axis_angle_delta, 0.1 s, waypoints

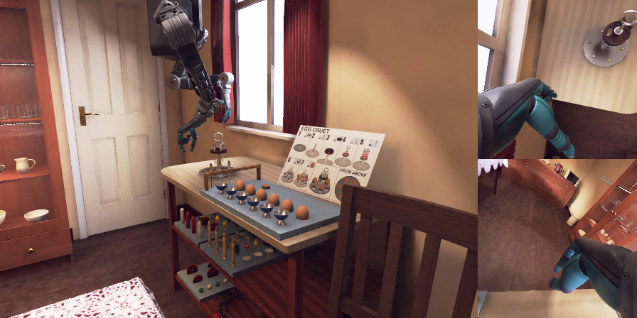R 121 -331 181, 0 0 -100, -97 -23 0, 8, tips 15 30 125, 15 63 126, 6 44 75, -10 40 66. L 143 241 284, -70 10 -71, -71 5 70, 96, tips 15 12 123, 21 -106 124, 4 -106 125, -13 -107 122. Base. Camera 530 -1706 436, -13 97 -21, 99 13 -1

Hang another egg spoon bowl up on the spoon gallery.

right position: 0.2 -2.7 -1.4; rotation: -0.17 -0.03 0.99 2.1; gripper: 0.8; thumb: 0.0 0.0 0.0; index: 0.0 0.1 0.0; middle: 0.0 0.0 0.0; ring: 0.0 0.0 0.0
left position: 0.0 0.0 0.0; rotation: -0.03 -0.87 0.50 0.1; thumb: 0.0 0.0 0.0; index: 0.0 0.0 0.0; middle: 0.0 0.0 0.0; ring: 0.0 0.0 0.0
base: 0.0 0.0 0.0
